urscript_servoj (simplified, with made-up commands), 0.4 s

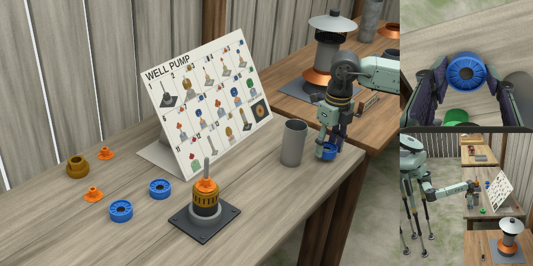R joints 70 99 -84 102 -80 94 40, 701 -154 36, -1 0 -100, 11 99 0, 53. Torso joints 572. Base. Camera 184 761 740, 63 -54 -56, -65 -76 2
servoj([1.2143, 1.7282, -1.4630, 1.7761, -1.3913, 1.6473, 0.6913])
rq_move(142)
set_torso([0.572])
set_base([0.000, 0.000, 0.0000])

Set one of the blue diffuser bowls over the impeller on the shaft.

servoj([1.1680, 1.8325, -1.3469, 1.8569, -1.2499, 1.7084, 0.8540])
rq_move(161)
set_base([0.000, 0.000, 0.0001])
